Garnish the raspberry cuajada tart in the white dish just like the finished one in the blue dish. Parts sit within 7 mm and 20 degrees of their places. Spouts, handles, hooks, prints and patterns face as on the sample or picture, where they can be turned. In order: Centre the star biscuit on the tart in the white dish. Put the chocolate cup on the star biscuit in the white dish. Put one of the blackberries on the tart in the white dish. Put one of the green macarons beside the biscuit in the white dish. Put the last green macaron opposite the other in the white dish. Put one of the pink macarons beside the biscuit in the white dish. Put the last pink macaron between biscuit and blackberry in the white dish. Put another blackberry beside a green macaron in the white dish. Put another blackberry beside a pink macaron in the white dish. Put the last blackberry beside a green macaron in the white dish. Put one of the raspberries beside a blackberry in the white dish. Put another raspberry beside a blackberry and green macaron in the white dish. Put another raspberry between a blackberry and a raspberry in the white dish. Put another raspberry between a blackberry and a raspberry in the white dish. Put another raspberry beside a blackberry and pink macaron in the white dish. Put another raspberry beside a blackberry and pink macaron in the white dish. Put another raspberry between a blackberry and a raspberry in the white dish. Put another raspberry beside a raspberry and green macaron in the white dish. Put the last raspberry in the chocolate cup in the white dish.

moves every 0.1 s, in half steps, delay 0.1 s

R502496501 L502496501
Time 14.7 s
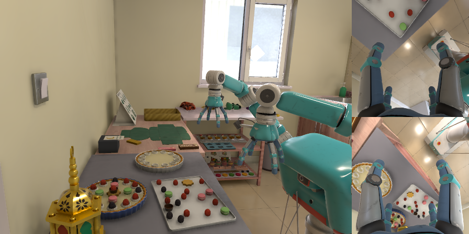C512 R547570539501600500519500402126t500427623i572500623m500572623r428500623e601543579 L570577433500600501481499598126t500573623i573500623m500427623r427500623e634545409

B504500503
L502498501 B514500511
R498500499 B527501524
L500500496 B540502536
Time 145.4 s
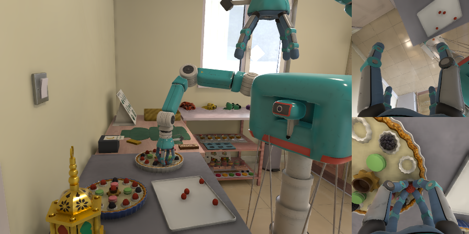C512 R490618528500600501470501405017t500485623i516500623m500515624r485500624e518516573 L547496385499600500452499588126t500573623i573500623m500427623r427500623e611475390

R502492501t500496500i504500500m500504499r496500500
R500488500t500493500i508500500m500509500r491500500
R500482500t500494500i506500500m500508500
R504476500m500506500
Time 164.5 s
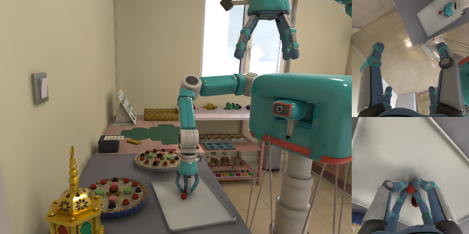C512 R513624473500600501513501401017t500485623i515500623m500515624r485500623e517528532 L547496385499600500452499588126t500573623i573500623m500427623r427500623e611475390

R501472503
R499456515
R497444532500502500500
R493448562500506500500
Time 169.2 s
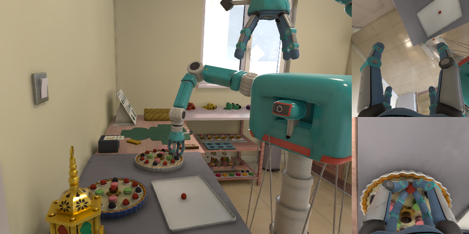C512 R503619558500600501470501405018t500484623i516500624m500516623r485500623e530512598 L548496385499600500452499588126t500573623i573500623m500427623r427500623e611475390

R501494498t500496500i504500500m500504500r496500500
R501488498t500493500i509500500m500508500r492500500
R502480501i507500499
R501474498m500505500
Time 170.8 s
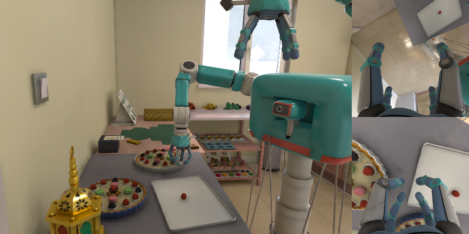C512 R507609501500600501470501405035t500476623i524500623m500524623r476500623e515512559 L547496385499600500452499588126t500573623i573500623m500427623r427500623e611475390

R512498394e497522409
R512500394e504522410
R511504395e510524406
R510508402
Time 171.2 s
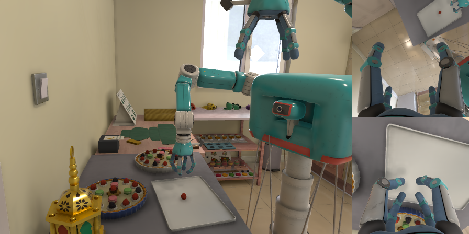C512 R509609478500600501470501405035t500476623i524500623m500524623r476500623e516517538 L547496385499600500452499588126t500573623i573500623m500427623r427500623e612475390

R509518421
R505526442
R504528466
R503522486
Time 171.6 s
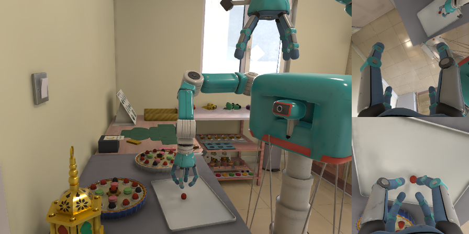C512 R510615464500600501470501405035t500476623i524500623m500524623r476500623e519525526 L547496385499600500452499588126t500573623i573500623m500427623r427500623e612475390

R502512496
hold
hold
R501496503
R501500503t500503500i496500500m500495500r504500500
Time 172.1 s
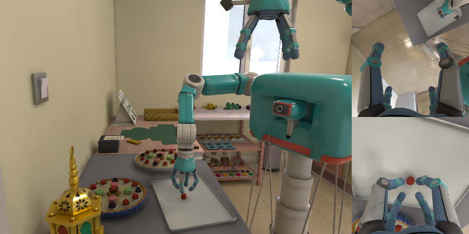C512 R510617464500600501470501405035t500476623i524500623m500524623r476500623e519526525 L547496385499600500452499588126t500573623i573500623m500427623r427500623e612475390

R502516501t500504500r505500500
R502532501t500504500i495500500m500494500r505500500
R502532501t500504500i495500500m500494500r505500500
R502522501t500504500i495500500m500494500r505500500
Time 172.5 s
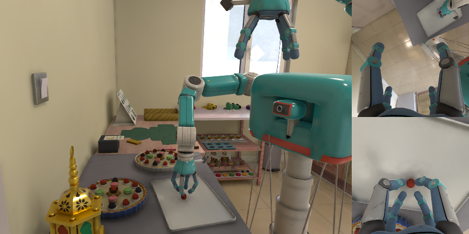C512 R510621464500600501470501405026t500480623i520500623m500519623r480500623e520530524 L547496385499600500452499588126t500573623i573500623m500427623r427500623e612475390

R502512501t500504500i495500500m500494500r505500500
Rt500504500i495500500m500494499r505500500
Rt500504500i495500500m500500499r506500500
Rt500501500i497500499m500497499r503500499
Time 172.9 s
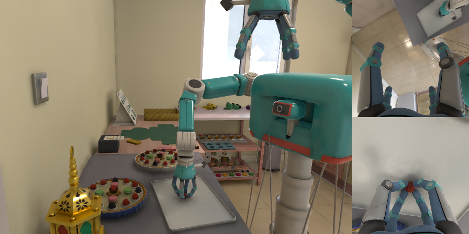C512 R510624464500600501470501405017t500484623i516500624m500514623r485500624e520532524 L548496385499600500452499588126t500573623i573500623m500427623r427500623e612475390

Rt500503498i495500497m500494497r506500497
hold
R502496501r505500497
R502492501m500495498
R502484501e499486497
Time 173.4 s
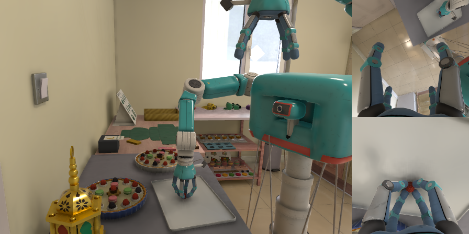C512 R510624464500600501470501405016t500484623i515500623m500513623r486500623e520531524 L547496385499600500452499588126t500573623i573500623m500427623r427500623e612475390

R501472503
R496456512
R492444525
R485444551
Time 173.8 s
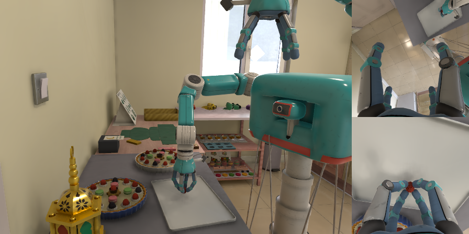C512 R509615467500600501470501405016t500484623i515500623m500513623r486500623e518525528 L547496385499600500452499588126t500573623i573500623m500427623r427500623e611475390

R478450574e480454573
R469462590e485458582
R468474598e488470588
R468484601e494478587
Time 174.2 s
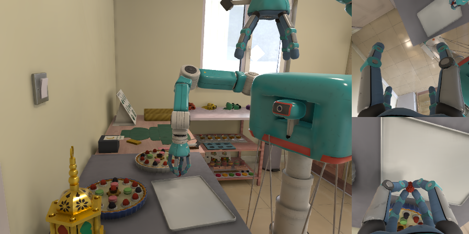C512 R503607485500600500470500405015t500484623i515500623m500513623r486500623e515516545 L548496385500600501452499588126t500573623i573500623m500427623r427500623e611475390

R466488602
R465494603
R465496603
R468498603
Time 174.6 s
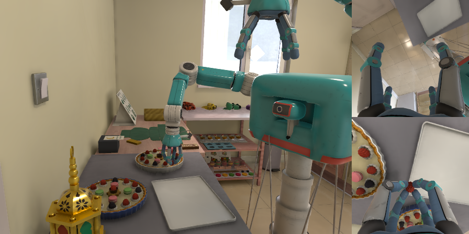C512 R496606507500600500470500405015t500484623i515500623m500513623r486500623e516513564 L547496385499600500452499588126t500573623i573500623m500427623r427500623e611475391

R466498602e516492574
R466498602e519492568
R466496602e521496565
R467498600e523498561
